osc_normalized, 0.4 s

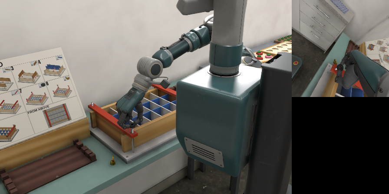R 391 -12 107, 0 0 -100, 18 98 0, 9, tips 18 30 106, 18 64 107, 6 45 65, -10 41 58, -22 41 52. Base. Camera -253 630 660, 60 -67 -43, -76 -65 -3

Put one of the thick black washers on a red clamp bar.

[-0.003, 0.007, -0.003, 0.000, 0.000, 0.000, 0.89, 0.000, 0.000, 0.000, 0.000, 0.000, 0.000, 0.000, 0.000, 0.000, 0.000, 0.000, 0.000, 0.000, 0.000, 0.000, 0.000, 0.000, 0.000]
